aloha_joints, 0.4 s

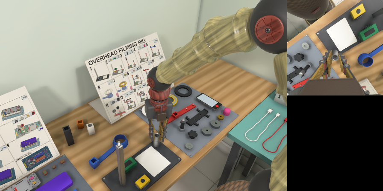R joints 3 -4 33 110 0 41 -154, 465 -23 64, 0 0 -100, 50 87 0, 23. Torso joints 63. Base. Camera 32 440 795, 57 -52 -64, -67 -74 0
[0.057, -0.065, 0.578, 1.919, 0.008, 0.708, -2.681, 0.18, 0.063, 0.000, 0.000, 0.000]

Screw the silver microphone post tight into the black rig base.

[0.057, -0.066, 0.578, 1.920, 0.006, 0.706, -1.750, 0.10, 0.063, 0.000, 0.000, 0.000]
